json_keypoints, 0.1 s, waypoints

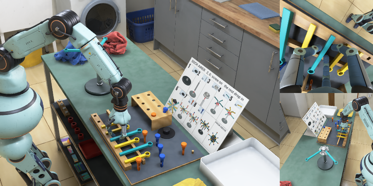R 348 -422 50, -7 0 -100, 1 100 0, 30, tips 0 -23 146, 20 12 147, -20 11 147. Base. Camera -159 -1608 1158, 38 73 -56, 89 -46 0
{"arm": {"points": [356.5, -422.8, 170.1, 348.0, -447.4, 50.3, 348.6, -397.1, 50.5], "thumb": [0.0, -22.8, 146.4], "index": [20.2, 12.0, 146.8], "middle": [-20.4, 11.0, 146.8]}, "base": [0.0, 0.0, 0.000]}

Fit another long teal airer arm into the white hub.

{"arm": {"points": [356.5, -422.8, 169.7, 347.8, -446.6, 49.9, 348.9, -398.1, 50.1], "thumb": [0.0, -19.7, 146.9], "index": [18.1, 11.0, 146.9], "middle": [-18.4, 10.5, 146.8]}, "base": [0.1, -0.5, 0.000]}
